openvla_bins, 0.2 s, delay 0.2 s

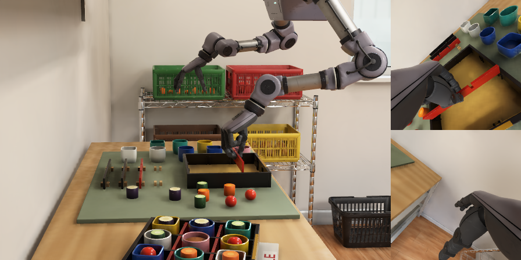R -19 -173 2312, 0 98 20, -100 1 -7, 96, tips 15 -12 123, 26 105 124, 5 106 125, -16 106 122, -40 102 103. L 122 72 1647, 8 98 17, 99 -9 5, 1, tips 17 -37 125, 21 -53 124, 5 -53 125, -11 -40 66, -27 -38 60. Base. Camera 478, 0 -98 -20

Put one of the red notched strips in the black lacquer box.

128 128 128 128 128 128 255 128 128 128 128 128 128 128 128 128 128 128 128 128 128 128 128 130 128 128 129 127 0 128 128 128 128 128 128 128 128 128 128 128 128 128 128 128 128 128 128
